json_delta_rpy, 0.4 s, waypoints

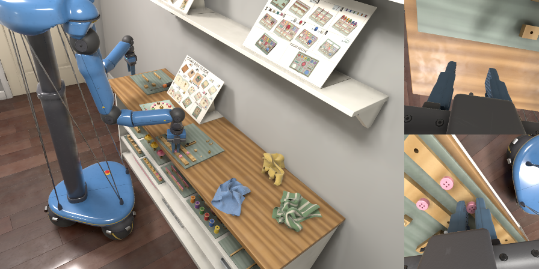R 452 -327 834, 0 0 -100, -98 18 0, 15. L 336 472 904, 6 4 -100, 25 -97 -3, 44. Base. Camera 117 -1449 1862, 31 73 -61, 94 -32 10

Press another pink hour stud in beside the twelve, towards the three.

{"right": {"position": {"x": 5.6, "y": 31.4, "z": 32.5}, "grip": 0.00}, "left": {"position": {"x": 0.6, "y": 0.0, "z": 0.4}, "rotation": {"roll": -0.2, "pitch": 0.8, "yaw": 0.0}}, "base": {"forward": -0.3, "left": -0.1, "turn_left": 0.0}}
